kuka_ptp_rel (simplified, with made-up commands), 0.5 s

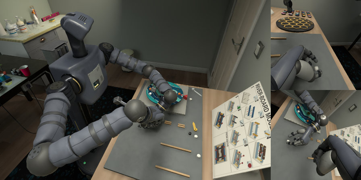R joints 94 61 -77 104 112 -73 -27, 506 -212 186, 0 0 -100, 34 94 0, 0, tips 21 44 80, 17 48 124, 6 44 75, -10 40 66, -23 39 60. L joints 66 9 -69 73 114 -78 -13, 427 -109 48, -70 -8 -71, -11 99 0, 13, tips 15 -27 124, 15 -67 126, 6 -43 74, -10 -40 66, -21 -39 59. Torso joints 638. Base. Camera 609 -623 742, -28 72 -64, 95 32 -5

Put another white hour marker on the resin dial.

R: PTP_REL {A1 0.21, A2 -0.09, A3 0.09, A4 -0.15, A5 0.12, A6 -0.25, A7 0.07}
L: PTP_REL {A1 -0.13, A2 -0.33, A3 -1.87, A4 -1.76, A5 0.86, A6 1.08, A7 -2.19}
L: GRIP(12.7)
SET_torso({t1 -2.1})
